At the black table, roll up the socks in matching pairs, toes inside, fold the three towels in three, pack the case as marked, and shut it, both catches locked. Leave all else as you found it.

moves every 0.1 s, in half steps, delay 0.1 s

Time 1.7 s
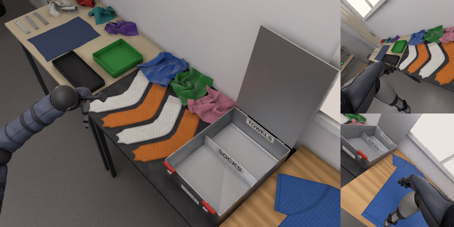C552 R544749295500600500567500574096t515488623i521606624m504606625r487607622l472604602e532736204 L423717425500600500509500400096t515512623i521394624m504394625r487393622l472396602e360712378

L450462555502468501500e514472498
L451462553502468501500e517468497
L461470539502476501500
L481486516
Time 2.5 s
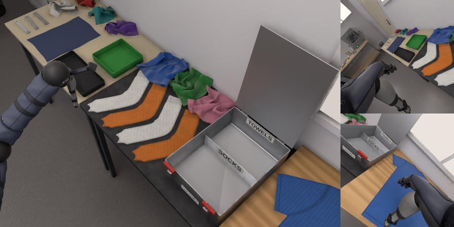C552 R544749295500600500567500574096t515488623i521606624m504606625r487607622l472604602e532737204 L410708438500600500534500406096t515512623i521394624m504394625r487393622l472396602e363704377

B500500503
B500500509
B500500519
B500500530
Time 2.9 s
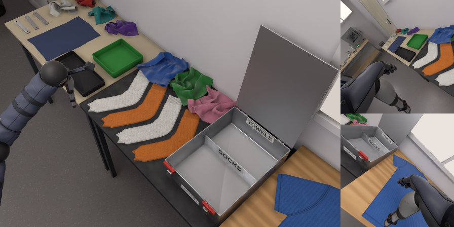C552 R544749297500600500566500576096t515488623i521606624m504606625r487607622l472604602e533737205 L408708438500600500536500407096t515512623i521394624m504394625r487393622l472396602e362704377

R498498503 B500500540
L494500501 B500500548
B500500555
R497500500 B500500562
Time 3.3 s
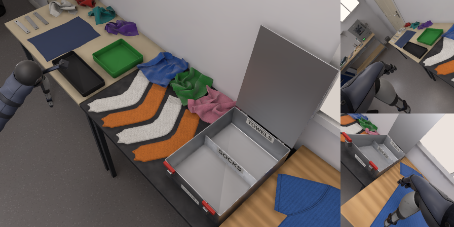C552 R536749315500600500556500583096t515488623i521606624m504606625r487607622l472604602e536737220 L383708437500600500547500412096t515512623i521394624m504394625r487393622l472396602e347704372

L498500499 B500500568
L497500500500498500500 B500500574
B500500578
L498500499 B500500581
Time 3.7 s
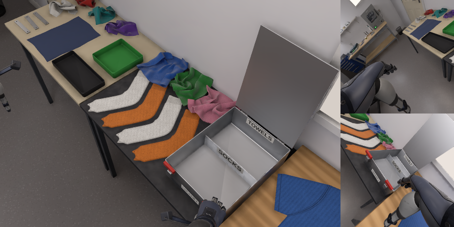C552 R519749341500600500537500593096t515488623i521606624m504606625r487607622l472604602e539737248 L344708430500600500565500424096t515512623i521394624m504394625r487393622l472396602e323704359

B500500582
R500500500 B500500583
B500500582
B500500580
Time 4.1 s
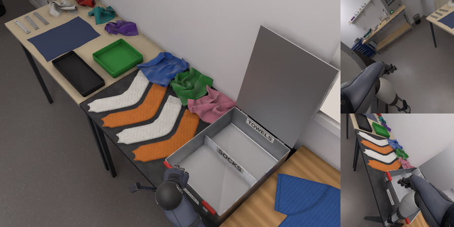C552 R492749368500600500514500599096t515488623i521606624m504606625r487607622l472604602e534737282 L301708411500600500581500442096t515512623i521394624m504394625r487393622l472396602e298704338

B500500577
B500500573
B500500568
B500500562
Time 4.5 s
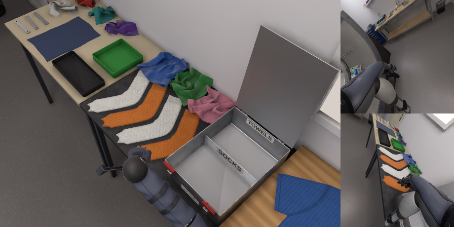C552 R463749385500600500491500600096t515488623i521606624m504606625r487607622l472604602e522737311 L267708385500600500592500461096t515512623i521394624m504394625r487393622l472396602e280704312

B500500554
L502498501 B500500546
R504500498 B500500537
L503498502 B500500528
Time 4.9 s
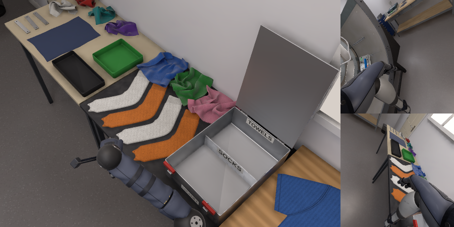C552 R440749393500600500476500597096t515488623i521606624m504606625r487607622l472604602e510737331 L247708363500600500597500476096t515512623i521394624m504394625r487393622l472396602e271704291

B500500518
R503500500 L503500502 B500500508
L503500502 B503500502
L503500502500502500500 B509500499
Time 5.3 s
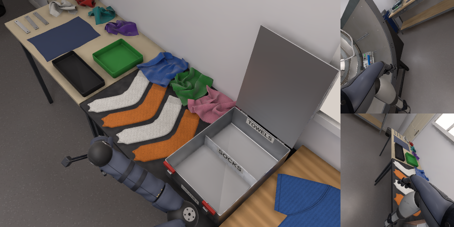C552 R434749395500600500472500596096t515488623i521606624m504606625r487607622l472604602e505737337 L242708356500600500598500480096t515512623i521394624m504394625r487393622l472396602e269704284

R500500503 B518500499
L498504506500500500500 B526500499
B534500500
B541500500
